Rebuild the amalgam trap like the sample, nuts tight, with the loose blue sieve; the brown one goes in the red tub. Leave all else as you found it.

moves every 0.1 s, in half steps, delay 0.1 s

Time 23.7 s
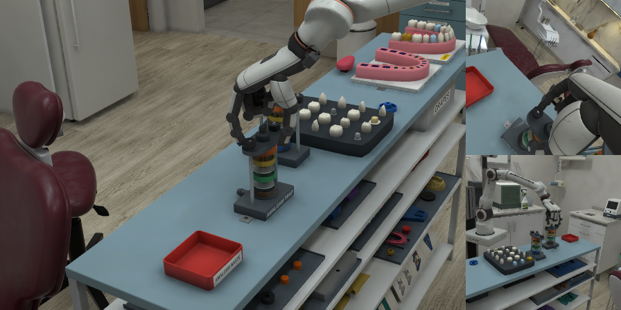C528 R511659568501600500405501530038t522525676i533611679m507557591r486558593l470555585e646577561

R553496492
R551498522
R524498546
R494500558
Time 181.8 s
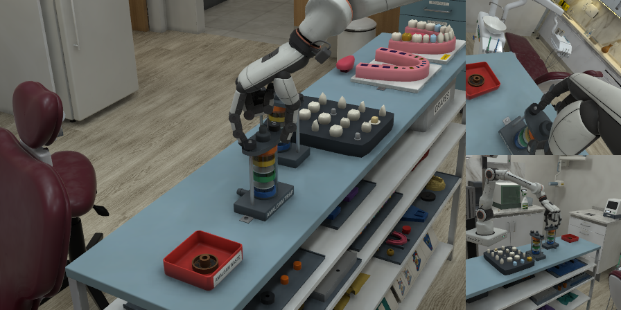C528 R514659574500600500401500513038t521526677i534612679m508557591r486557593l470555584e647576563

R541500480
R528500463
R509500453
R485500454
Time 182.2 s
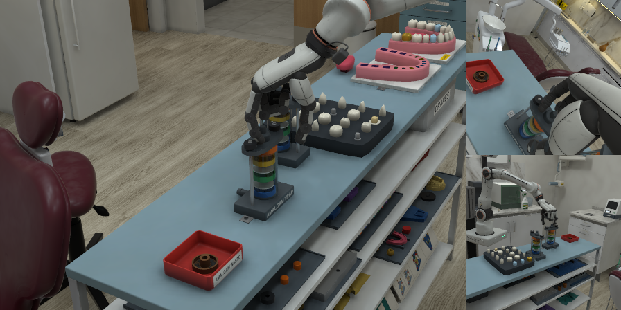C528 R521659570500600500401500514034t521526677i532604678m508557591r486557593l470555584e655575562

R467500469
R475496483
R493490493
R500476498500496502500
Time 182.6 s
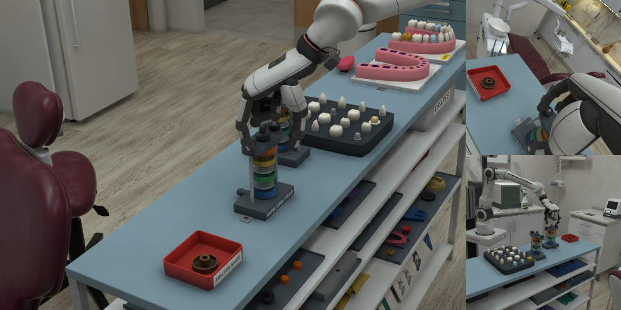C528 R516659564501600501401501513035t521526677i534607678m508557591r486557593l470555584e650575561

R498466502500492500500
R489474506498484500500
R480486510498474500500
R474494515500468500500
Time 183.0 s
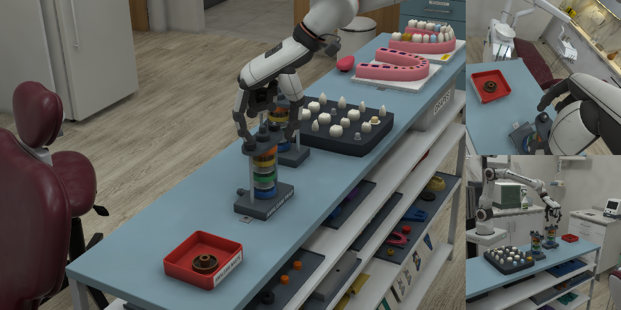C528 R513654564501600500400501500035t521526677i534607678m508557591r486557593l470555584e648576562

R473496515500468502500
R475500513498470502500
R480500510498472502500
R484498509498478502500
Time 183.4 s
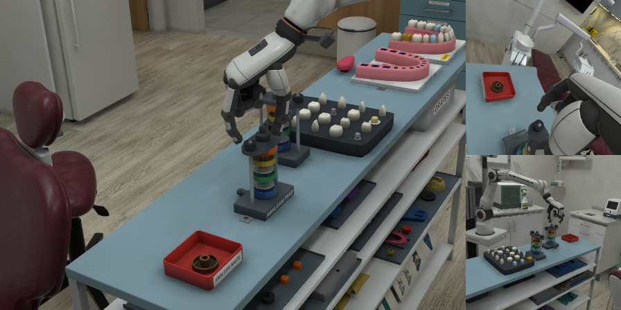C528 R508654567501600501402501479035t521526677i534607678m508557591r486557593l470555584e641578564

R491496506500484502500
R497498505
hold
R502498500498500500500
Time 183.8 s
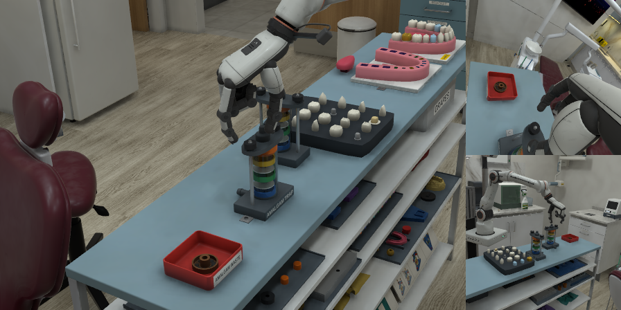C528 R505654568500600501405500470035t521526677i534607678m508557591r486557593l470555584e637580566

hold
hold
Rt500503500i500497500m499495521
Rt500508500i500491500m500514570
